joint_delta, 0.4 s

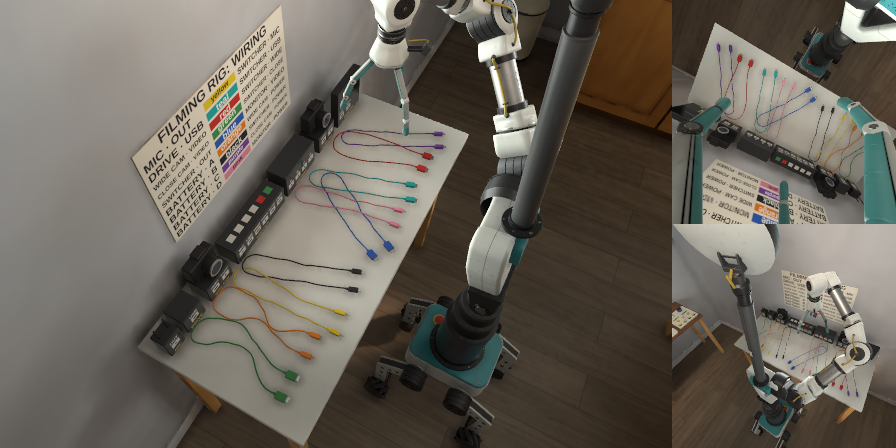R joints 148 32 -97 81 -50 115 146, 431 -109 470, 0 0 -100, 0 100 0, 175, tips 0 -96 200, 83 48 200, -83 48 200. Torso joints 248. Base. Camera 89 737 1367, 26 -46 -85, -87 -49 0

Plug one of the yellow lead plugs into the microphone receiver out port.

R500505500502499501498500 B485610505
